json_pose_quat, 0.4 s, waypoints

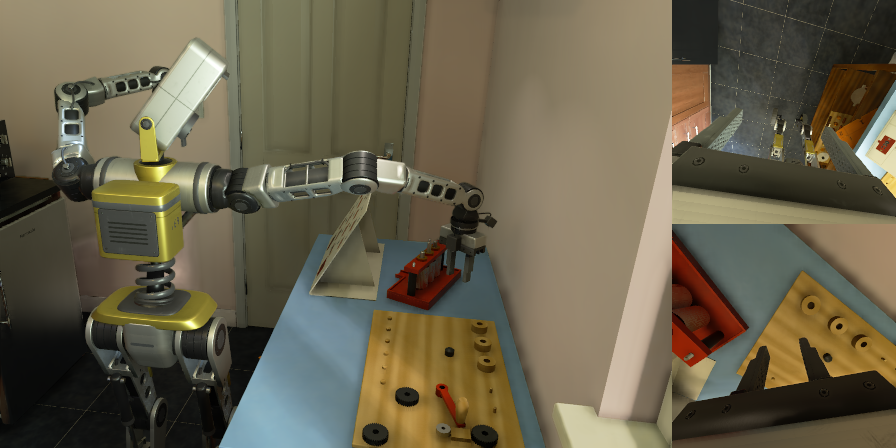R 114 -765 1015, 0 0 -100, -69 -73 0, 42. L 496 179 1227, 0 0 -100, 0 -100 0, 110. Base. Camera -1211 -607 1626, 93 12 -35, 13 -99 3
{"right": {"position": [0.114, -0.765, 1.015], "rotation": [0.001, 0.929, -0.369, 0.000], "gripper": 0.042}, "left": {"position": [0.496, 0.179, 1.227], "rotation": [0.000, -1.000, 0.000, -0.001], "gripper": 0.110}, "base": [0.000, 0.000, 0.000]}

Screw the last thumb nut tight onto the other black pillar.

{"right": {"position": [0.115, -0.765, 1.015]}, "left": {"position": [0.497, 0.180, 1.227], "rotation": [0.000, -1.000, 0.000, 0.000]}, "base": [-0.050, 0.000, 0.003]}
